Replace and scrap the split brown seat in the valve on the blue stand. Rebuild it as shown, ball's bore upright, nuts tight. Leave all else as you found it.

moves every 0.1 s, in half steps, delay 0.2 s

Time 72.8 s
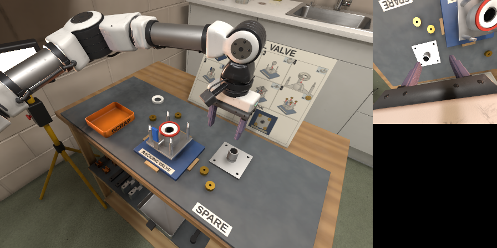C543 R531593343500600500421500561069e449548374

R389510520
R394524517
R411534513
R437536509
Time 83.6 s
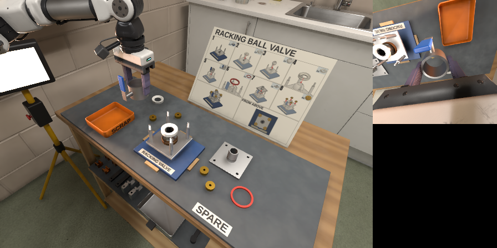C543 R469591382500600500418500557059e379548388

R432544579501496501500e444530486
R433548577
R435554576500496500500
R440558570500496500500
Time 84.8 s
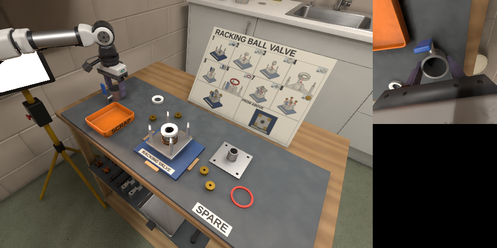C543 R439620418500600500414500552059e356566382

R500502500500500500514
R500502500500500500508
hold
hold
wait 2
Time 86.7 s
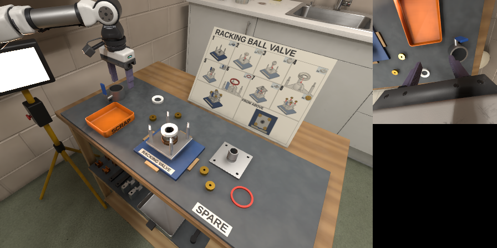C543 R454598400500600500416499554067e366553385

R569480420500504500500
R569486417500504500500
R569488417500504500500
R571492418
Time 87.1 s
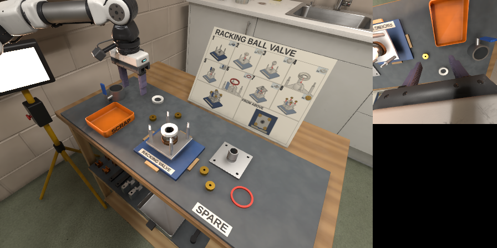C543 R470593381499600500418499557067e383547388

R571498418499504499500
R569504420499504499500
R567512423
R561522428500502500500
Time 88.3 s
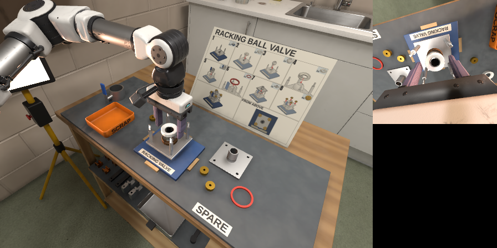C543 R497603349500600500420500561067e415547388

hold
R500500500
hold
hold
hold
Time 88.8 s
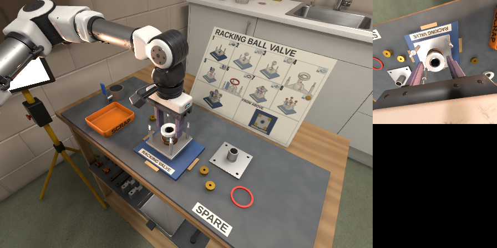C543 R497602349500600500420500561048e415547388

hold
R501488501500500500494
R503470503
R510454510
R521450522
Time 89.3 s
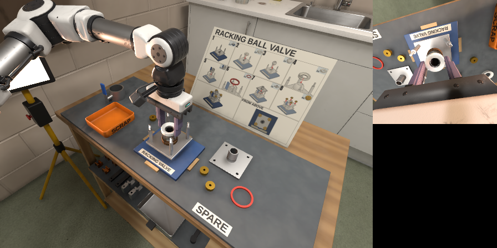C543 R497600349500600500420500561047e415546388

R537460540
R553476555
R565498566
R568520571
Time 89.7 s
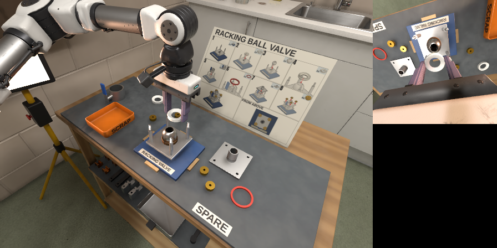C543 R504591356499600500420500561047e419543386

R565544568
R559564563
R550580552
R541592541
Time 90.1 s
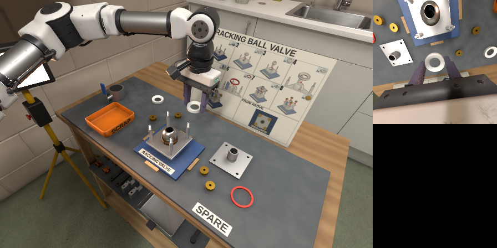C543 R518599370499600499420500561047e429549385

R528594529
R516588518
R509570508
R503548503
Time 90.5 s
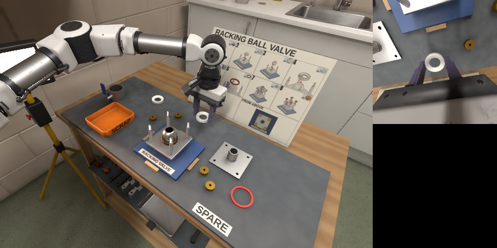C543 R524617377499600500420500561047e434559385

R500528500
hold
hold
R500500500
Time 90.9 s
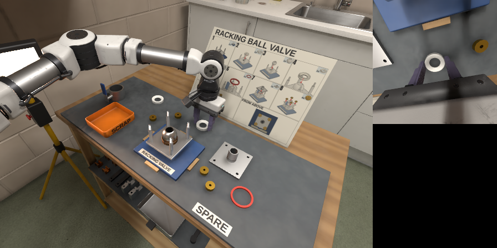C543 R525624378500600500420500561047e435562385

hold
hold
hold
R500500500500500500514
R500500500500500500509
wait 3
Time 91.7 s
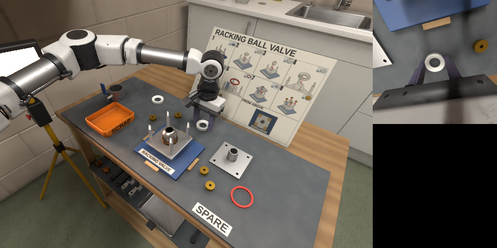C543 R525624378500600500420500561048e435562385

R500486500
R499466499
R496438496
R490418490
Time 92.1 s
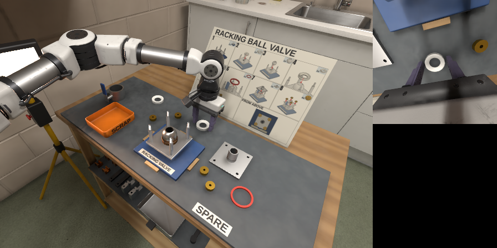C543 R525623378500600500420500561056e434562385

R479408478
R469408466
R457418455
R447430445
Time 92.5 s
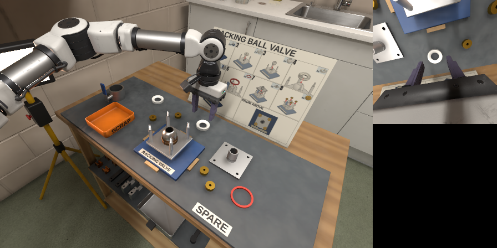C543 R521605374500600500421500561056e431551384

R437450436
R429468429
R431494430
R438516437
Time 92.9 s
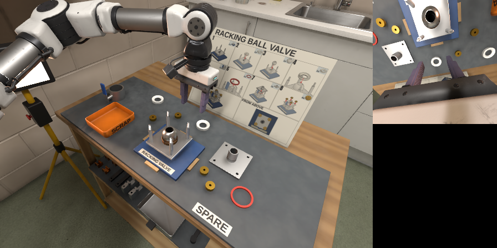C543 R512592364500600501421500561056e424545385

R453538451
R469552466
R484556482
R494554492
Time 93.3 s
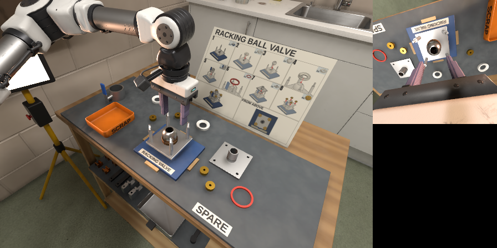C543 R498596350500600501421499561056e415545387

R497546497
R500536500
R500522500
hold
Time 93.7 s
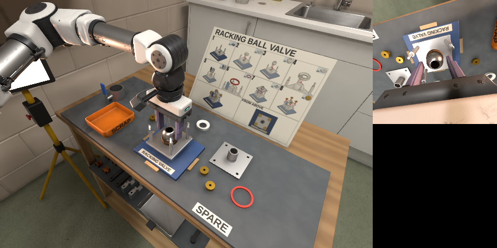C543 R496607349500600500420499561056e415550389

hold
hold
R500500500500500500481
hold
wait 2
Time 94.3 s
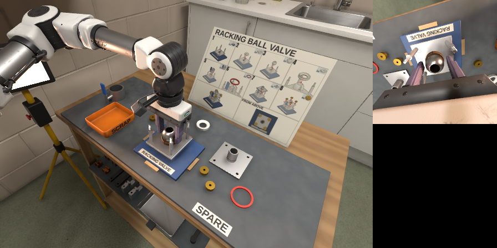C543 R496608349500600500420500561056e415550389

hold
hold
R500490500
R500470500
R506444497500500500490
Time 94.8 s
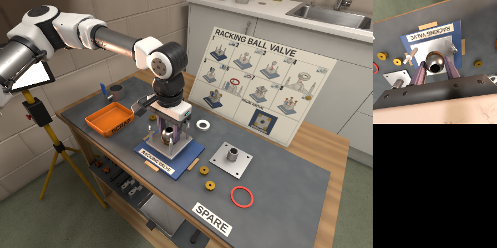C543 R496608349500600500420500561044e415550389

R514420488
R525416476
R537428460
R552450447
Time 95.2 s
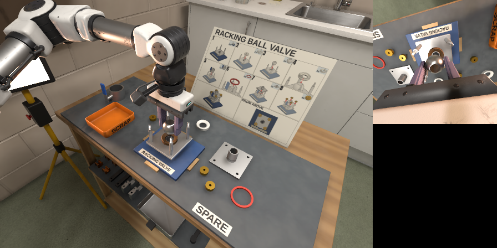C543 R498598348500600500420500561044e416545387

R565472433
R572494425
R575512422
R575524422
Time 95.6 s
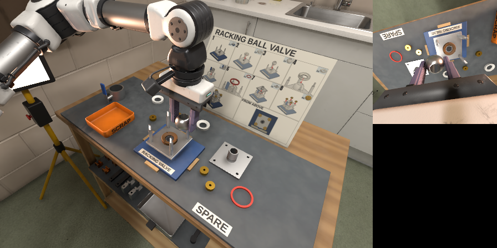C543 R510587335499600500421499561044e435539379

R574534424
R572542425
R571548427
R570552428
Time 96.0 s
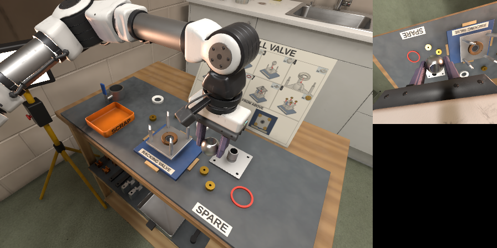C543 R524591321499600500420499561044e449540371

R567558431
R564562434
R563566435
R557568441
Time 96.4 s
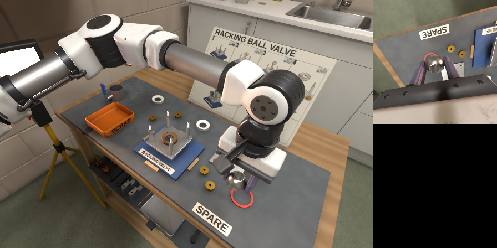C543 R540604303499600500420499561044e468549355

R548566452
R534558466
R518544484
R507528496
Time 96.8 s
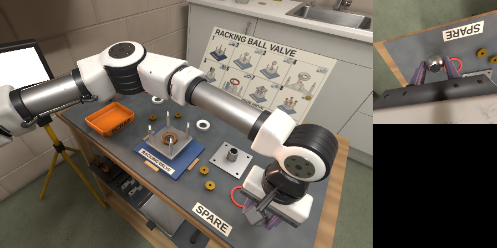C543 R550616293499600500420499561044e476555345

R501512499
R500504500
hold
hold
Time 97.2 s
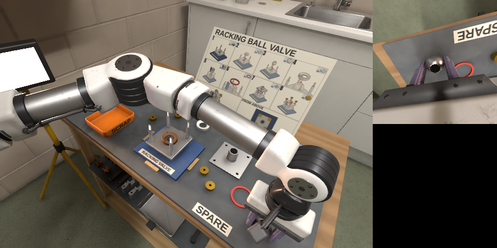C543 R552622290500600500420500561044e478559342

R500500500
hold
hold
hold
R500498500
hold
hold
hold
R500500500500500500516
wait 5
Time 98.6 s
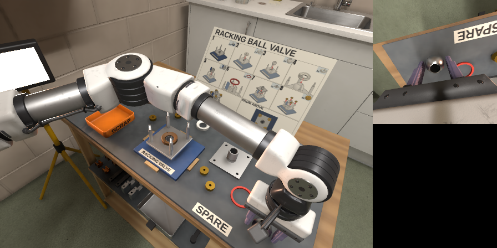C543 R552622290500600500420500561059e478559342

R500498500
R500484500
R500468503
R497458506
R490454510
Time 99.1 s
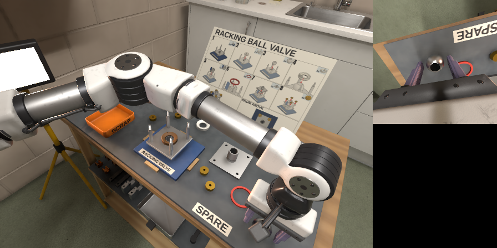C543 R552618290500600500420500561060e478557342

R474452525
R456452544
R441454563
R432458570
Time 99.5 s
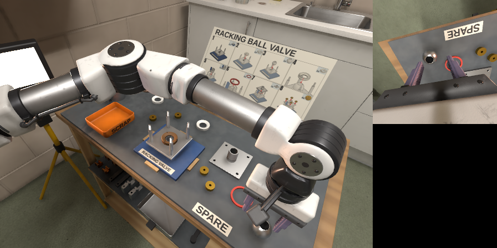C543 R549610294500600500420500561060e476553345

R426462576
R424468579
R422474581
R424478579
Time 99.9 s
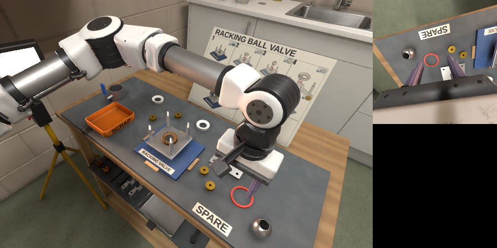C543 R532601311500600500420500561060e459546365

R424482579
R422488581
R421496582
R422506581
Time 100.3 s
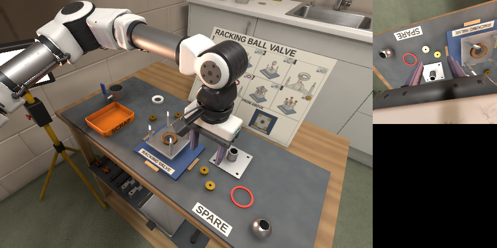C543 R516597328500600500421500561060e440543378

R426518576
R433532569
R449548551
R469556531
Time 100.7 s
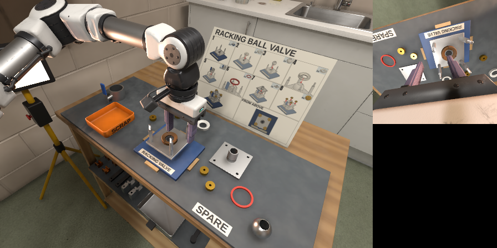C543 R501600344500600500421500561060e420546386

R486550515500500500500
R495538506
R500522500
hold
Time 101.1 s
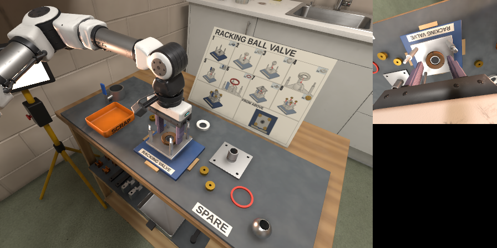C543 R497611349500600500420500561060e415551389

R500500500
hold
R500500500500500500483
hold
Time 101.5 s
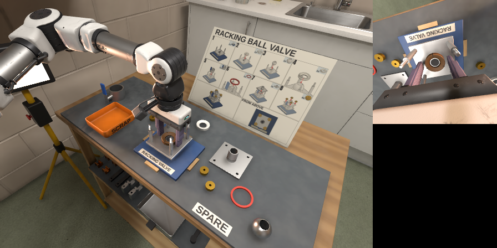C543 R496612349500600500420500561060e415552389

hold
hold
hold
hold
R500496500
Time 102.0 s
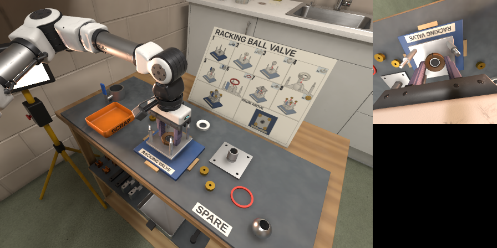C543 R497612349500600500420500561047e415552389

R500478500500500500494
R497456503
R489432506
R482420511
R467422518
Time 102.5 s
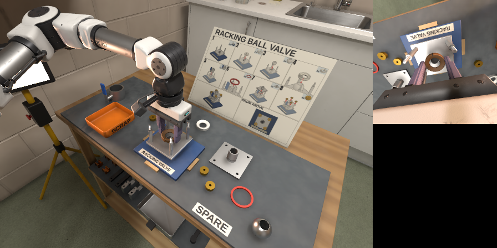C543 R496607349500600500420500561047e415550389

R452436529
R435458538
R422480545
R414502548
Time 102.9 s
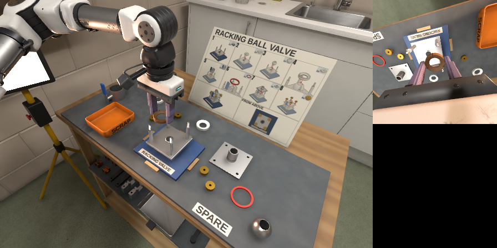C543 R490591353500600500420500561047e407543388

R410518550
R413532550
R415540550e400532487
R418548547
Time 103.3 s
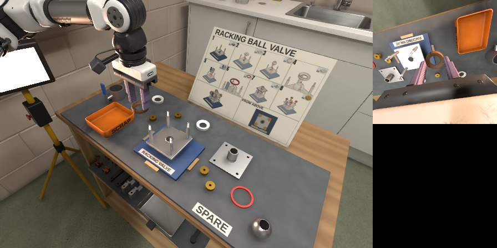C543 R472591363500600500421500561041e386546389

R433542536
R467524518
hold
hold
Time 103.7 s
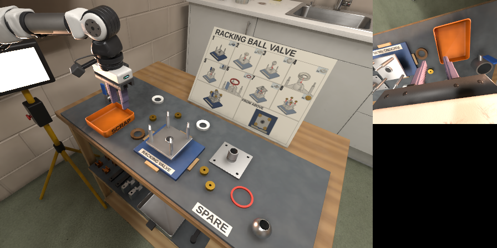C543 R455600373500600500420500561041e366555385

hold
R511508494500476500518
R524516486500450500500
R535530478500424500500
